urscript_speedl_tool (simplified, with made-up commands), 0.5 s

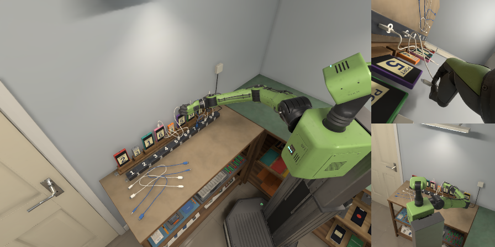R -65 836 953, -89 18 43, -43 -1 -90, 0, tips 15 38 106, 19 52 108, 7 44 66, -10 42 59. Base. Camera 1041, -2 72 70, 100 3 0

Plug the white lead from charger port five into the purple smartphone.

speedl(in_tool([0.002, 0.000, 0.000, -0.02, -0.04, 0.00]), a=5)
rq_move(255)
set_thumb([0.002, 0.006, -0.002])
set_index([0.002, -0.005, -0.003])
set_middle([0.000, 0.000, 0.000])
set_ring([0.000, 0.000, 0.000])
set_base([0.000, 0.000, 0.000])
